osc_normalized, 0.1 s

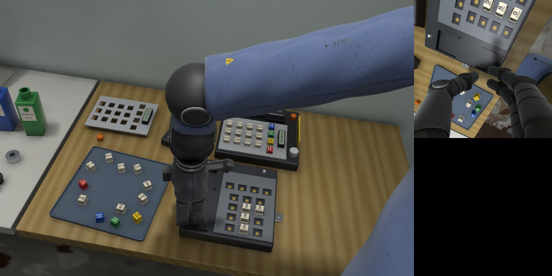R 556 -54 84, 15 6 -99, -91 -39 -16, 17, tips 0 -21 177, 15 19 178, -15 19 179. Base. Camera 64 -184 806, 69 14 -71, 25 -97 6

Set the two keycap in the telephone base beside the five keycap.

[-0.005, 0.154, -0.002, -0.009, 0.023, -0.154, 0.77, 0.000, 0.000, 0.000, 0.000, 0.000, 0.000, 0.000, 0.000, 0.000, 0.000, 0.000, 0.000]
